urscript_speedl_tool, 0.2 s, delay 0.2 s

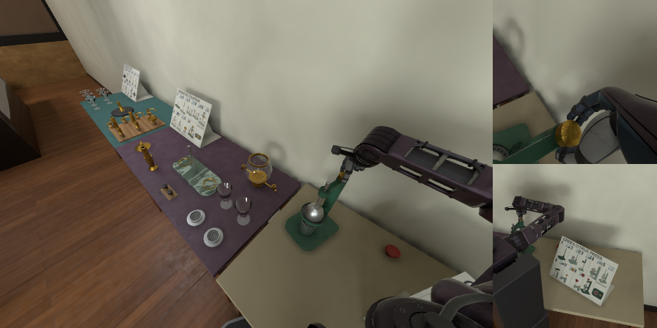R 322 414 389, -4 100 -8, 45 8 89, 34, tips 12 14 105, 21 61 106, 6 61 105, -9 36 47, -18 35 43. Base. Head -14 43. Camera 711, 0 68 73, 100 0 0

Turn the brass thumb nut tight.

speedl(in_tool([0.006, 0.001, 0.000, 0.00, -0.06, -0.79]), a=5)
rq_move(145)
set_thumb([0.000, 0.000, 0.000])
set_index([0.000, 0.000, 0.000])
set_middle([0.000, 0.000, 0.000])
set_ring([0.001, -0.005, 0.022])
set_little([0.004, -0.009, 0.011])
set_base([0.000, 0.000, 0.00])
set_head([0.00, 0.00])
